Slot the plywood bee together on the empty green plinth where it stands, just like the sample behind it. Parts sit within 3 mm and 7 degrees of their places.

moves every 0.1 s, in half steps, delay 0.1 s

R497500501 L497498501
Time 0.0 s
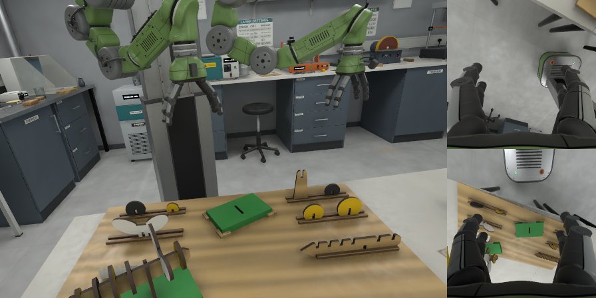C522 R474543418500600500589500545126t518426647i518574647m482574647r482426647e415507459 L605554472500600500411500455126t518574647i518426647m482426647r482574647e535516492

B500503495
B502512483
B504524467
B505534452
B506542441
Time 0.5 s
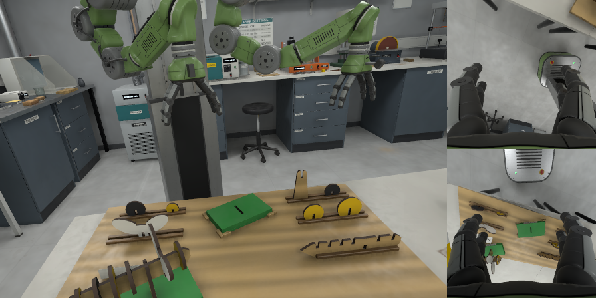C522 R474543419500600500593499537126t518426647i518574647m482574647r482426647e421507466 L609553461500600500407500463126t518574647i518426647m482426647r482574647e543516488

B508547434
B509548432
B508545435
B507541442
R492500498 B506533452
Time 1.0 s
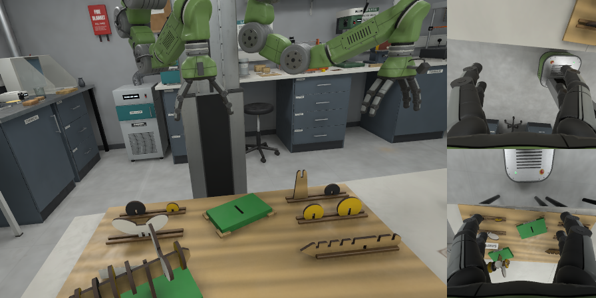C522 R482543423500600500599500515126t518426647i518574647m482574647r482426647e436507479 L622554434499600500401499485126t518574647i518426647m482426647r482574647e559516476

B504522467
B502511484
hold
hold
hold
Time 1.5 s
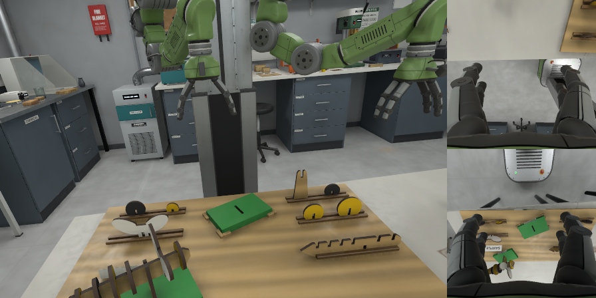C522 R482543423500600500600500507126t518426647i518574647m482574647r482426647e444507484 L623554422500600500400500493126t518574647i518426647m482426647r482574647e567516468

hold
hold
hold
hold
hold
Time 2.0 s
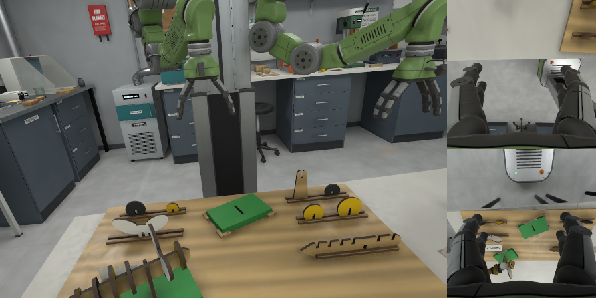C522 R483543423500600500600500507126t518426647i518574647m482574647r482426647e444507484 L624554422500600500400500493126t518574647i518426647m482426647r482574647e567516468

hold
R489504487500484500500t500501500i500499500m500499500r500501500 L467506494500514500500t500499500i500501500m500501500r500499500
R486508470500470500500t500507500i500494500m500494500r500506500e513506484 L438514484500530500500t500493500i500507500m500507500r500493500
R484510465500464500500t500512500i500488500m500488500r500512500e514514478 L425518479500536500500t500488500i500512500m500512500r500488500e478506509
R483510464500462500500t500511500i500489500m500489500r500511500 L421520479500538500500t500489500i500512500m500512500r500488500e459514519
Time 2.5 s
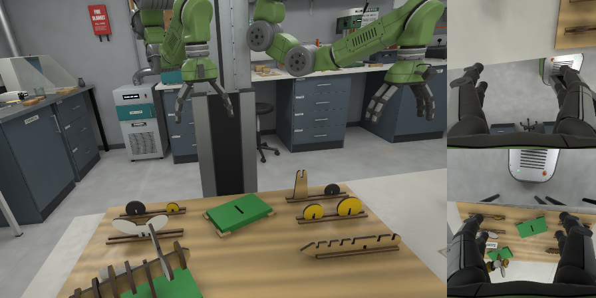C522 R481544419500600501598500521123t518430647i518570647m482570647r482430647e446508482 L615556420500600500400500507124t518570647i518430647m482430647r482570647e563518469

R483510462498462499500t500509499i500489499m500489499r500511499e506500488 L419520478498538499500t500491500i500511500m500511500r500489500e459516522
R483510464498462499500t500506500i500489500m500489500r500511500 L418520480498538499500t500494500i500511500m500511500r500489500
R484508465498462499500t500505500i500489500m500489500r500511500 L418520480499538502500t500495500i500511500m500511500r500489500
R484510465500464500500t500505500i500488500m500488500r500512500 L421522479499538502500t500495500i500511500m500511500r500489500
R484510465499464502500t500507500i500489500m500489500r500511500 L422522478499538502500t500493500i500511500m500511500r500489500
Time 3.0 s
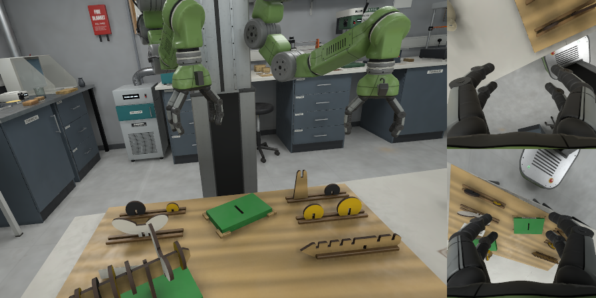C522 R477547407500600501582499558090t518444647i518550647m482550647r482450647e449508475 L591563413501600500411501546091t518556647i518450647m482450647r482550647e552522476

R484510465497462501500t500508500i500489500m500489500r500511500 L422520478500538500500t500492500i500511500m500511500r500489500
R483510462498462499500t500508500i500488500m500488500r500512500 L421520479500538500500t500492500i500512500m500512500r500488500
R483510464498464499500t500509500i500488500m500488500r500512500 L421520479499538502500t500491500i500512500m500512500r500488500
R484508465498464499500t500509500i500488500m500488500r500512500 L421520479499538502500t500491500i500512500m500512500r500488500
R484508465498462499500t500509500i500488500m500488500r500512500 L421520479499538502500t500491500i500512500m500512500r500488500e492502503
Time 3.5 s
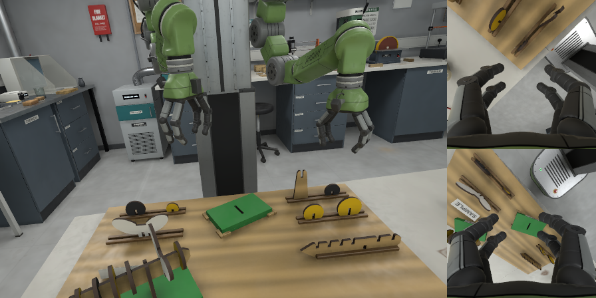C522 R472550397500600501556499583060t518457647i518533647m482533647r482467647e451507468 L570569406501600500433501574061t518543647i518466647m482466647r482534647e548526478

R484510465497462501500t500510500i500488500m500488500r500512500 L421520479499538502500t500490500i500512500m500512500r500488500
R484510465499462502500t500512500i500487500m500487500r500513500 L422520480499538502500t500488500i500512500m500512500r500488500
R484510465500464500500t500512500i500494500m500494500r500506500 L424520481499536502500t500488500i500506500m500506500r500494500
R484508465498464499500t500512500i500494500m500494500r500506500 L432516483499532502500t500487500i500505500m500505500r500495500
R484510465498462499500t500513500 L460510491499520502500t500493499i500502499m500502499r500498499
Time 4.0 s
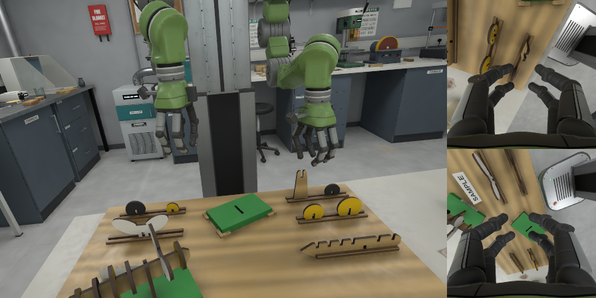C522 R469553388500600501528499596032t518472647i518520647m482520647r482480647e452506462 L551574401501600500460500591033t518528647i518479647m482479647r482521647e547526477

R484508465497462501500t500506498i500488496m500488496r500512496 Lt500493498i500513496m500513496r500487496
R484508465497464501500t500502500i500499500m500499500r500501500 Lt500497500i500501500m500501500r500499500
R486510466500462500500t500502499i500498499m500498499r500502499 L501498503t500496499i500505499m500505499r500495499
R486510466500462500500t500511497i500489496m500489496r500511496 Lt500488496i500514494m500514494r500486494
R484510465498464499500t500501501i500503501m500503501r500497501 Lt500501500i500498500m500498500r500502500
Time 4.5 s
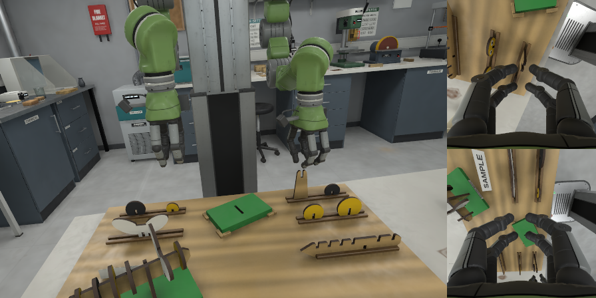C522 R464556376500600501488499599013t518484645i518513645m482513645r482487645e452504451 L548575400500600499465501594013t518517645i518488645m482488645r482512645e547527476

R483508462498464499500t500501500i500498500m500498500r500502500 Lt500501502i500494502m500494502r500506502
R483508464497462501500t500496502i500508503m500508503r500492503 Lt500505503
R484508465497462501500
R487508469498466499500
R491504482498480499500
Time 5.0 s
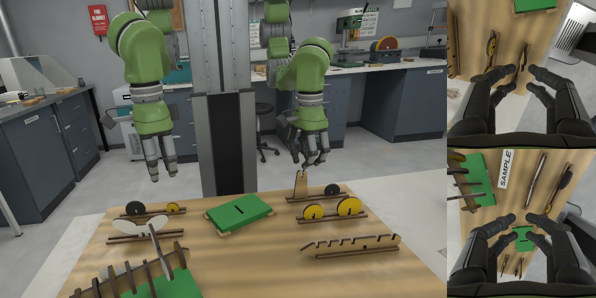C522 R461559367500600500458500591016t518483646i518515647m482515647r482485647e452503444 L548575400500600499465500594020t518518647i518483646m482483646r482517646e547527476

hold
Ri500501500m500501500r500499500
Re501528494
hold
Re501522494 Le501498498
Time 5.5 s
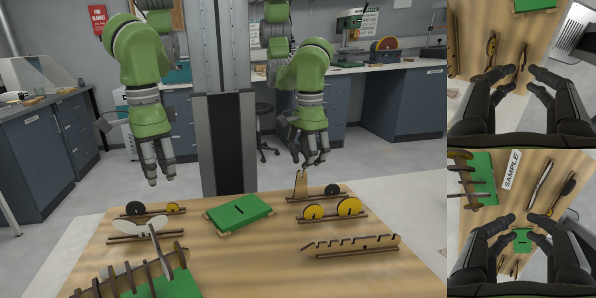C522 R460559365500600500453500588018t518483647i518517647m482517647r482483647e452504442 L548575400500600499465501594020t518518647i518483646m482483646r482517646e547527476

hold
hold
hold
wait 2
L500498504
R500498504
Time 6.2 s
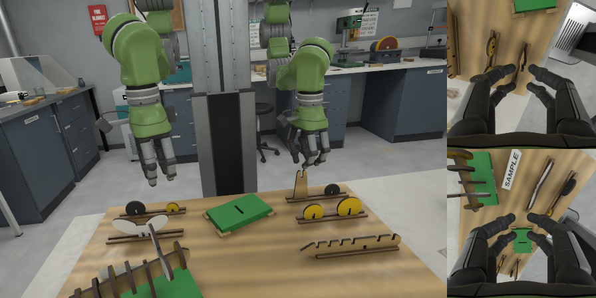C522 R460559365500600500453500588018t518483647i518517647m482517647r482483647e452506442 L548575400500600500465500594020t518518647i518483646m482483646r482517646e547527476

hold
hold
hold
L497502501500508500500
L495506502500518500500
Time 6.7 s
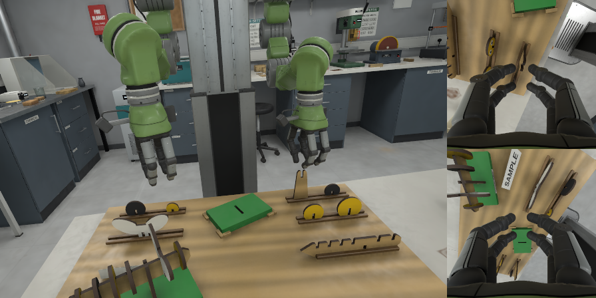C522 R460559366500600500453501588018t518483647i518517647m482517647r482483647e452506442 L548575400500600500465500594020t518518647i518483646m482483646r482517646e547527476

L493508501500526500500
L490512502500530500500
L490520502500530500500
L493532501501526498500
L496548500500514500500
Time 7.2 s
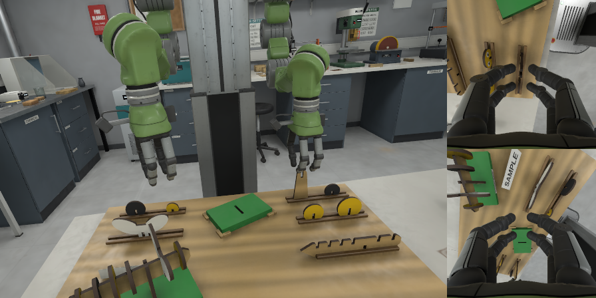C522 R460559366500600500453501588018t518483647i518517647m482517647r482483647e452506442 L546579400500600500490500599020t518518647i518483646m482483646r482517646e546527477

L499560502500504500500
L501564503
L501560503
L501548503
L501532503
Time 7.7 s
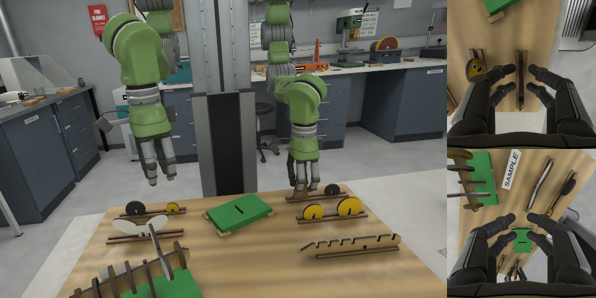C522 R460559366500600500453501588018t518483647i518517647m482517647r482483647e452506442 L545596400501600501494499600020t518518647i518483646m482483646r482517646e546532477

L499516502
hold
hold
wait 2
Lt500494500i500505500m500505500r500495500
hold
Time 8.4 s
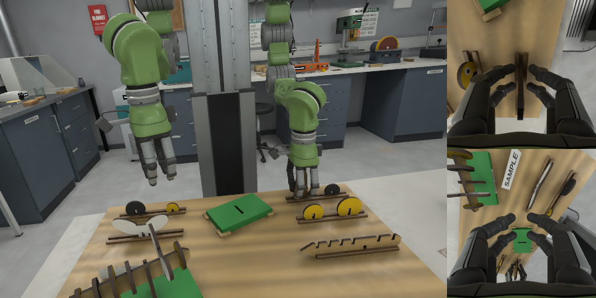C522 R460559366500600500453501588018t518483647i518517647m482517647r482483647e452506442 L545598400501600500494500600019t518517647i518483647m482483647r482517647e546533477

Lt500494500i500505500m500505500r500495500
Lt500494500i500505500m500505500r500495500
Lt500495500i500505500m500505500r500495500
Lt500494500i500505500m500505500r500495500
Lt500499500i500501500m500505500r500495500
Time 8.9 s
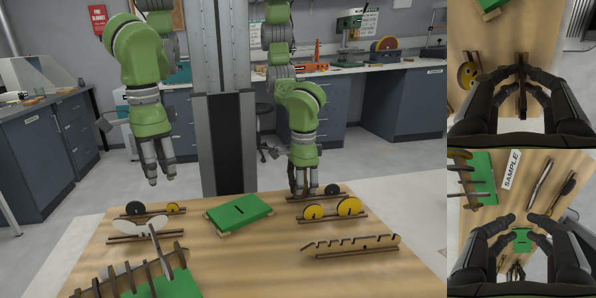C522 R460559366500600500453501588018t518483647i518517647m482517647r482483647e452506442 L545598400501600500494500600004t518509647i518489647m482490647r482510647e546533477

Lt500495497i500507497m500507497r500494497
Lt500485492i500522489m500521489r500480489
Lt500476486i500534479m500533479r500468479
L499486502500504500500t500474484i500537475m500536475r500465476
L499460502500508500500i500536476m500535476
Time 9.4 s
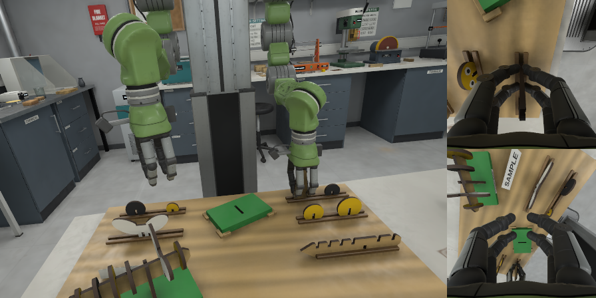C522 R460559366500600500453501588018t518483647i518517647m482517647r482483647e452506442 L545597400500600500495500600000t519507646i518491646m482492646r482507646e546533477

L490452497500518500500r500466477
L473466491500528500500
L459482488500536500500
L454490485500538500500
L452494484500536500500
